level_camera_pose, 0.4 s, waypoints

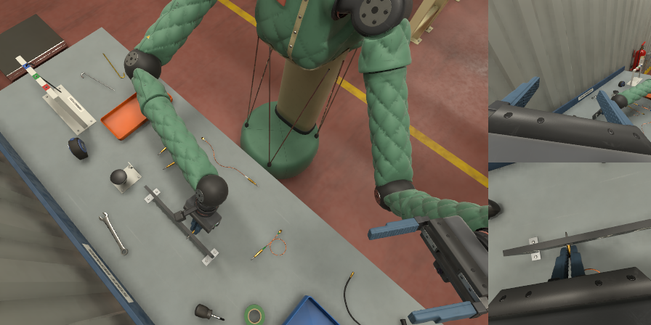R -152 917 156, -33 88 -34, -73 0 69, 7. L 219 428 14, -98 7 -17, -13 37 92, 110. Camera 974, 0 92 39, 100 0 0
R462729289467588466427500569007 L555607254402507483487537592110

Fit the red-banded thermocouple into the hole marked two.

R462729289468588466428500569024
